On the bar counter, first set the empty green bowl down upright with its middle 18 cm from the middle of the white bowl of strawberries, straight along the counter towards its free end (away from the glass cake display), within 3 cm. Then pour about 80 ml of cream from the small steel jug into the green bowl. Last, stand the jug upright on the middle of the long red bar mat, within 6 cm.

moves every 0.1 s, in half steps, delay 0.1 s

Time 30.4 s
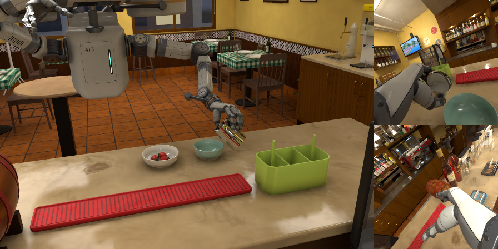C521 R397516515567548443429519432096t515488623i521606624m504606625r487607622l472604602e323519559 L532618530511572432446562557059t516490625i521416625m504414626r488417621l473419610e512566634

hold
hold
hold
L498498499501500496500
L498498499500498493500
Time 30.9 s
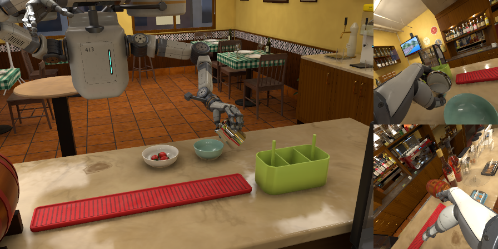C521 R397516515567548443429519432096t515488623i521606624m504606625r487607622l472604602e323519559 L532617530512572432447563557059t516490625i521416625m504414626r488417621l473419610e512566634

L496500499499498487500
L494502498500498480500t503456487i499526496m500516497l500504500
L492502497499498477500
L494502498499498474500
L496502499499498477500
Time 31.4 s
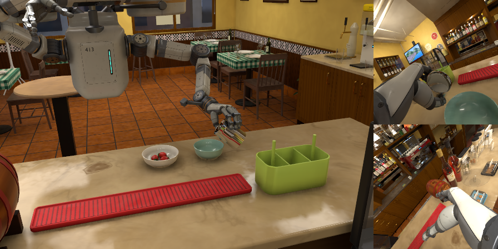C521 R397516515567548443429519432096t515488623i521606624m504606625r487607622l472604602e323519559 L531618529526568432458572556059t517490625i521416625m504414626r488417621l473423610e512569632

L496502499498498482500
L497502500497500483500
L496500502498500486500
L496498502499500487500
L497498500498500489500
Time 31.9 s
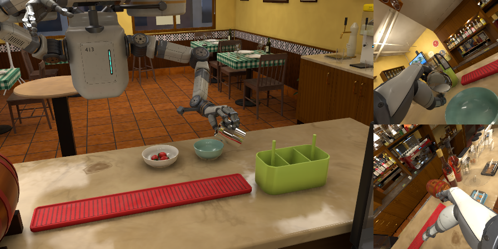C521 R397516515567548443429519432096t515488623i521606624m504606625r487607622l472604602e323519559 L531618529536562431469578554059t517490625i521416625m504414626r488417621l473423610e511571631

L497498500498500489500
L497498500498500489500
L497498500500500490500
L497500500500500490500
L496500502499500487500
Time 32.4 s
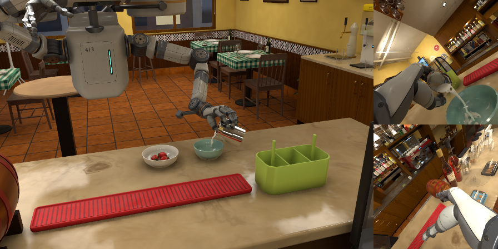C521 R397516515567548443429519432096t515488623i521606624m504606625r487607622l472604602e323519559 L530618529542558430477581553059t517490625i521416625m504414626r488417621l473423610e511572630

L496500502499500487500
L497498500498500489500
L497498500498500489500
L497498500498500489500
L497500500498500489500
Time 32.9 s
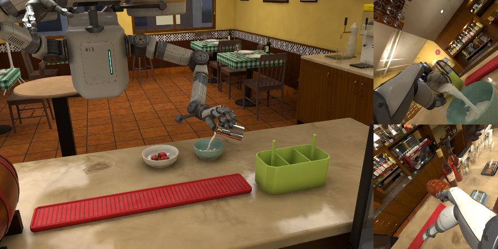C521 R397516515567548443429519432096t515488623i521606624m504606625r487607622l472604602e323519559 L530618529548552429486584552059t517490625i521416625m504414626r488417621l473423610e510574629

L497500500498500489500
L496500502500500490500
L496498502499500487500
L496500499498500489500
L497500500500500490500
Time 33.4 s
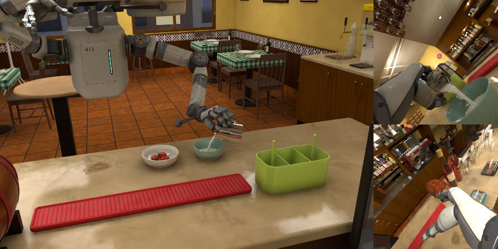C521 R397516515567547443429519432096t515488623i521606624m504606625r487607622l472604602e323519559 L529618529553545429495586551059t517490625i521416625m504414626r488417621l473423610e509576628

L497500500500500490500
L497500500
L497500500500500497500
hold
hold
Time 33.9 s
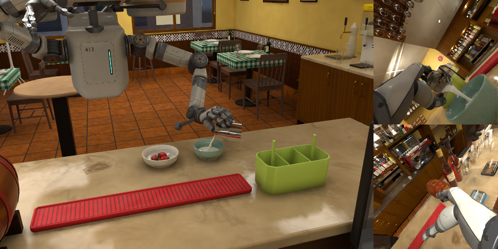C521 R397516515567548443429519432096t515488623i521606624m504606625r487607622l472604602e323519559 L529618529555543428499586551059t517490625i521416625m504414626r488417621l473423610e509577628

hold
hold
hold
L502498501500500503500
L503498500502500511500
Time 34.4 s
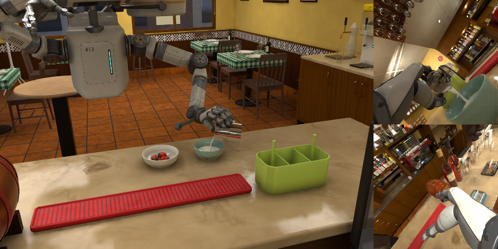C521 R397516515567548443429519432096t515488623i521606624m504606625r487607622l472604602e323519559 L529618529555543429498586551059t517490625i521416625m504414626r488417621l473423610e509576628

L506498499502500518500
L506498499501500526500
L507496500503500530500
L508496499504500532500
L506498499504500532500
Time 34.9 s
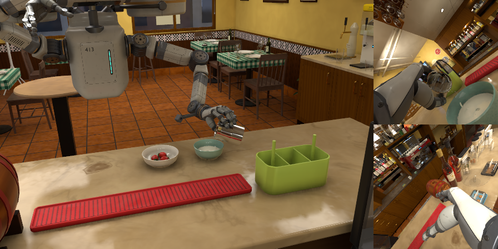C521 R397516515567547443429519432096t515488623i521606624m504606625r487607622l472604602e323519559 L530618529543557430477582553059t517490625i521416625m504414626r488417621l473423610e510573630

L506496499504500532500
L506494499504500532500
L507494500503500530500
L506492499502500531500
L504488501503502530500
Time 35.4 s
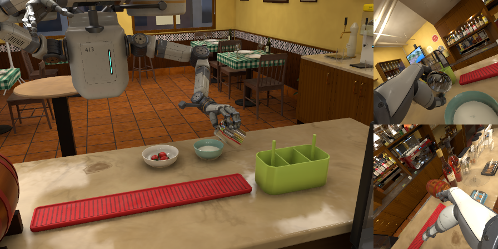C521 R397516515567547443429519432096t515488623i521606624m504606625r487607622l472604602e323519559 L531617529523570432454569556059t517490625i521416625m504414626r488417621l473423610e512569633

L503486500503502527500
L502490501502500518500
L500494500502500511500
hold
hold
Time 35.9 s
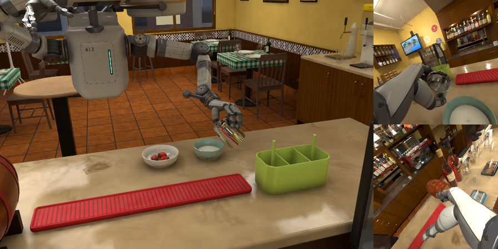C521 R397516515567547443429519432096t515488623i521606624m504606625r487607622l472604602e323519559 L531615528511574434444560557059t517490625i521416625m504414626r488417621l473423610e512566634

hold
hold
hold
L500502503
hold
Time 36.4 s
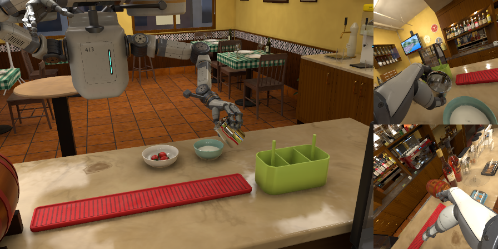C521 R397516515567548443429519432096t515488623i521606624m504606625r487607622l472604602e323519559 L531616529511574434444560557059t517490625i521416625m504414626r488417621l473423610e512566635

hold
hold
L496490495500498503500
L489482487500498507500
L476474475501498513500
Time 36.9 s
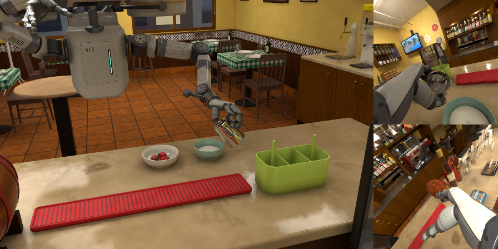C521 R397516515567548443429519432096t515488623i521606624m504606625r487607622l472604602e323519559 L531614528510574434442559557059t517490625i521416625m504414626r488417621l473423610e512566634

L465466463502498518500e502492477
L455458450501496526500e501492464
L443454439501496530500e500496453
L433458429503496534500
L432466426503494537500
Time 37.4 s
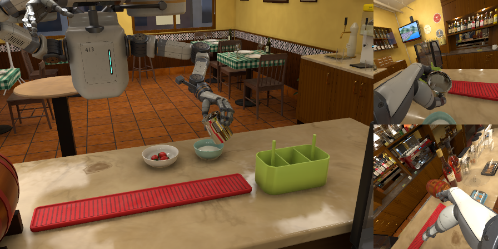C521 R397516515567548443429519432096t515488623i521606624m504606625r487607622l472604602e323519559 L517604513494576435427541555059t517490625i521416625m504414626r487417621l473423610e512565623

L429472424502494538500
L429480424501494536500
L426484422501494536500
L426488422501494533500e464504417
L427494423500494524500e456502417
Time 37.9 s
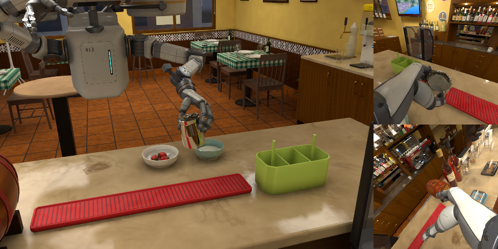C521 R397516515567548443429519432096t515488623i521606624m504606625r487607622l472604602e323519559 L496599491472571436415513551059t517489625i521416625m504414626r487417621l473423610e505567601

L425498423500494517500
L425502423500494510500
L425506423499494504500
L427514427499494502500
L430518430499494502500
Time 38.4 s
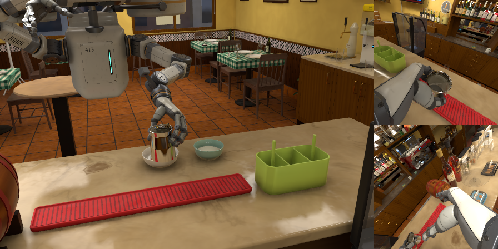C521 R397516515567548443429519432096t515488623i521606624m504606625r487607622l472604602e323519559 L476600470469568434411505546059t517489625i521416625m504414626r487417621l473423610e486569579

L442520441500494500500e411496446
L454518454
L472514470498496499500
L481512482
L493506493
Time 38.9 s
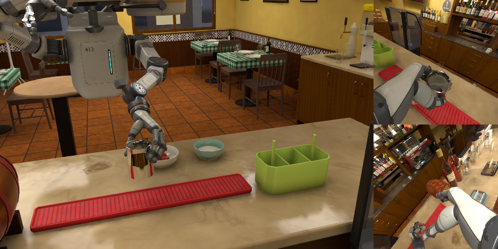C521 R397516515567548443429519432096t515488623i521606624m504606625r487607622l472604602e323519559 L464605458471568433410504543059t517489625i521416625m504414626r487417621l473423610e467569568

hold
hold
hold
L500500500
hold
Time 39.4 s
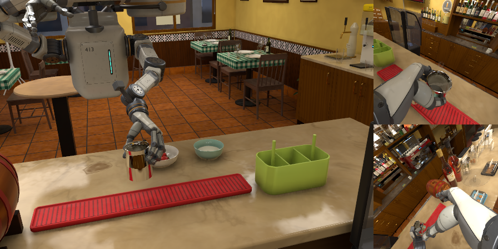C521 R397516515567547443429519432096t515488623i521606624m504606625r487607622l472604602e323519559 L464605458472568432410505543059t517489625i521416625m504414626r487417621l473423610e466569568

R500510500e500510500 L500510500e500508500
R500526500e500526500 L500526500e500524500
R500542500e500540500 L500540500e500538500
R500548500e498546499 L500546500e498544499
R500550500e498546499 L500548500e497546500
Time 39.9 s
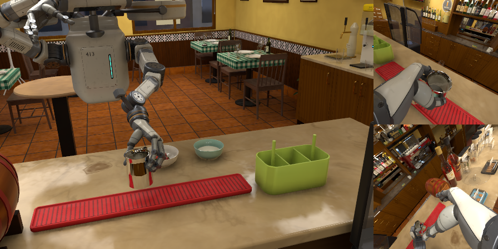C521 R397525515567548443429519432096t515488623i521606624m504606625r487607622l472604602e323527559 L464614458472568432410505543059t517489625i521416625m504414626r487417621l473423610e466576568

R499542502e500542500 L500542500e500542500
R499532502e502538501 L502530501e504538501
Re503520502 L502510501e504520501
hold
hold
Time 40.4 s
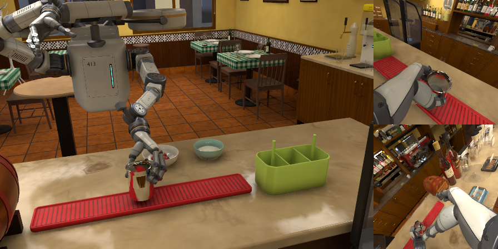C521 R397531515567547443429519432096t515488623i521606624m504606625r487607622l472604602e323534559 L465620458472568432410505543059t517489625i521416625m504414626r487417621l473423610e466584568

hold
hold
hold
L500504500
L500508500
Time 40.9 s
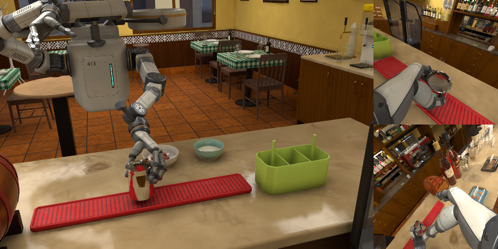C521 R397531515567548443429519432096t515488623i521606624m504606625r487607622l472604602e323534559 L465621458472568432410505543059t517489625i521416625m504414626r487417621l473423610e466584568

L500508500
L501508498
L501508498
L498510499
L498510499
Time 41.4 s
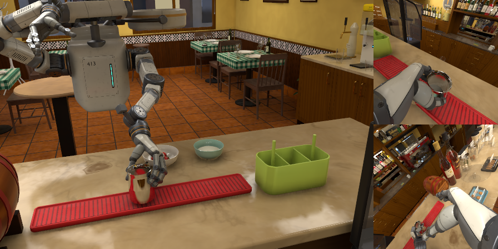C521 R397531515567548443429519432096t515488623i521606624m504606625r487607622l472604602e323534559 L465623458472568433410505543059t517489625i521416625m504414626r487417621l473423610e464585568

L500510500
L502510501
L500510500
L500510500
L500498500
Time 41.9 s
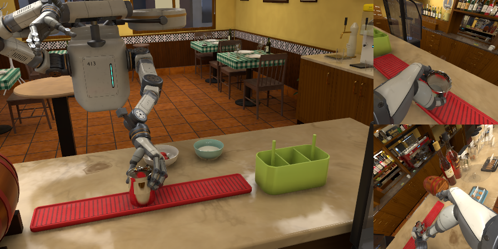C521 R397531515567547443429519432096t515488623i521606624m504606625r487607622l472604602e323534559 L465625458471568432410505543059t518489625i521416625m504414626r488417621l473423610e462586567

hold
hold
hold
hold
hold
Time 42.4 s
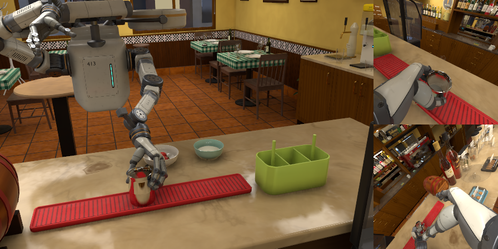C521 R397531515567547443429519432096t515488623i521606624m504606625r487607622l472604602e323534559 L465625458472568432410505543059t518489625i521416625m504414626r487417621l473423610e463585568

L498500499t500470494i500518498m500511498r500503500
Lt500493500i500504500m500503500r500501500
Lt500501500i500498500m500498500r500498500l500498500
Lt500503500i500496500m500496500r500496500l500496500
Lt500507499i500493500m500493500r500493500l500492500
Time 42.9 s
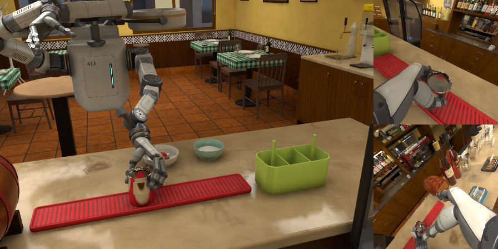C521 R397531515567547443429519432096t515488623i521606624m504606625r487607622l472604602e323534559 L465625457471568432410505543064t518492625i521414625m503412626r487416621l473421610e462585567

Lt499516499i500486500m500486500r500487500l500483497
Lt498511500i500490500m500491500r500490500
Lt498505500i500497500m501498499r500494500l500490497
L500500503t499506499i500495499m501495499r500491500l499490496
L503496507i500493499r500491500
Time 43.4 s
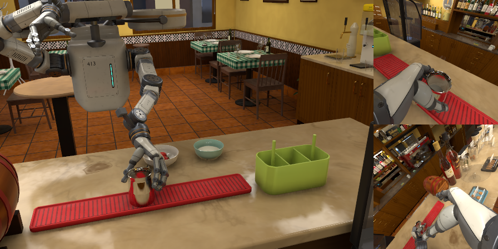C521 R397531515567547443429519432096t515488623i521606624m504606625r487607622l472604602e323534559 L464625458472568432410505543087t516505624i521403626m504402625r487402622l472403606e463585568

L507490515m500493500
L514480525l500498499
L519468536
L522454545
L521444550
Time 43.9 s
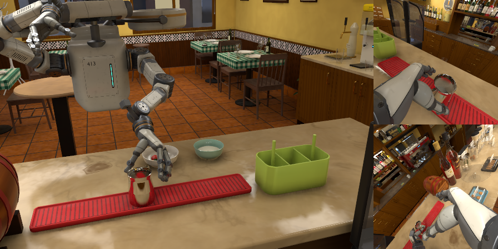C521 R397531515567547443429519432096t515488623i521606624m504606625r487607622l472604602e323534559 L468618465472568432410505542096t516510623i521395625m504395625r487395621l472397603e478585574

L521434550
L519432546e554468531
L516438539
L513450529
L509466519
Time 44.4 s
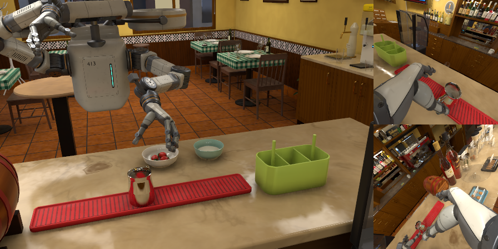C521 R397531515567547443429519432096t515488623i521606624m504606625r487607622l472604602e323534559 L473602477472568432410505542096t516510623i521395625m504395625r487395621l472397603e491579582

L505480511
L502490504
hold
hold
hold
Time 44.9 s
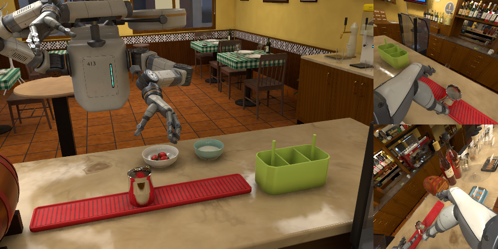C521 R397531515567547443429519432096t515488623i521606624m504606625r487607622l472604602e323534559 L474599479472568432410505543096t516510623i521395625m504395625r487395621l472397603e492578583

hold
hold
L498500499
hold
hold
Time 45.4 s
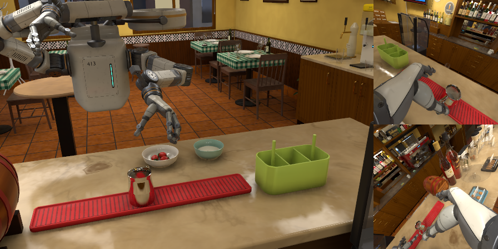C521 R397531515567547443429519432096t515488623i521606624m504606625r487607622l472604602e323534559 L474599478472568432410505543096t516510623i521395625m504395625r487395621l472397603e492578583

hold
hold
hold
hold
hold
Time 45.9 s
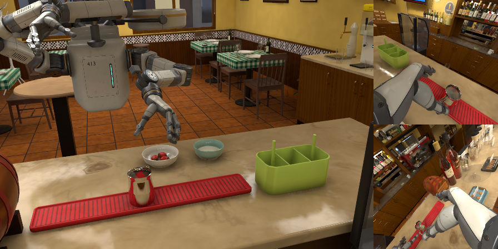C521 R397531515567547443429519432096t515488623i521606624m504606625r487607622l472604602e323534559 L474599478472568432410505543096t516510623i521395625m504395625r487395621l472397603e492578583

hold
hold
hold
hold
hold
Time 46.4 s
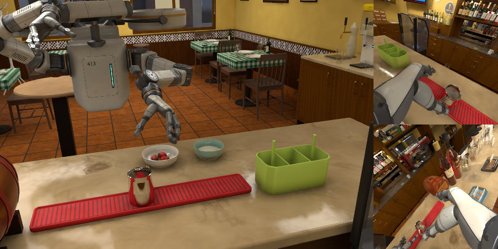C521 R397531515567547443429519432096t515488623i521606624m504606625r487607622l472604602e323534559 L474599478472568432410505543096t516510623i521395625m504395625r487395621l472397603e492578583

hold
hold
hold
hold
hold
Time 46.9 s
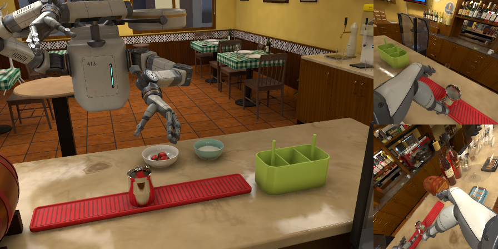C521 R397531515567547443429519432096t515488623i521606624m504606625r487607622l472604602e323534559 L474599478472568432410505543096t516510623i521395625m504395625r487395621l472397603e492578583

hold
hold
hold
hold
hold
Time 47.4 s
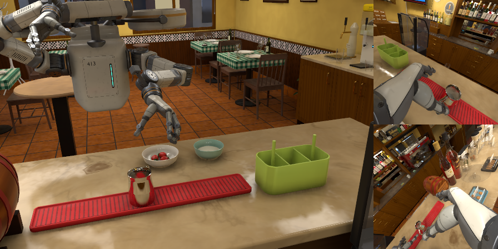C521 R397531515567547443429519432096t515488623i521606624m504606625r487607622l472604602e323534559 L474599478472568432410505543096t516510623i521395625m504395625r487395621l472397603e492578583

hold
hold
hold
hold
hold
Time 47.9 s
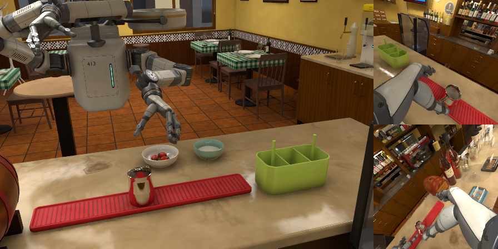C521 R397531515567547443429519432096t515488623i521606624m504606625r487607622l472604602e323534559 L474599478472568432410505543096t516510623i521395625m504395625r487395621l472397603e492578583

hold
hold
hold
hold
hold
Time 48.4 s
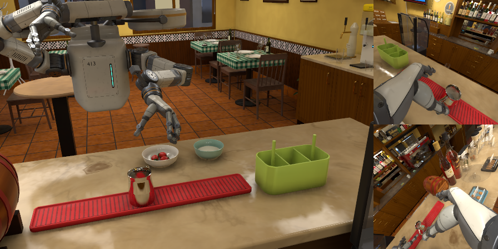C521 R397531515567547443429519432096t515488623i521606624m504606625r487607622l472604602e323534559 L474599478472568432410505543096t516510623i521395625m504395625r487395621l472397603e492578583

hold
hold
hold
hold
hold
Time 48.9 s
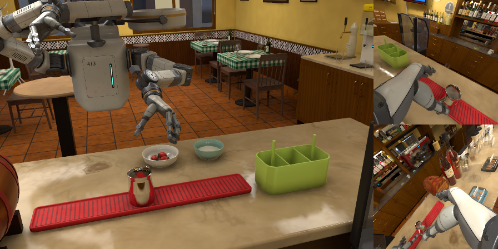C521 R397531515567547443429519432096t515488623i521606624m504606625r487607622l472604602e323534559 L474599478472568432410505543096t516510623i521395625m504395625r487395621l472397603e492578583

done
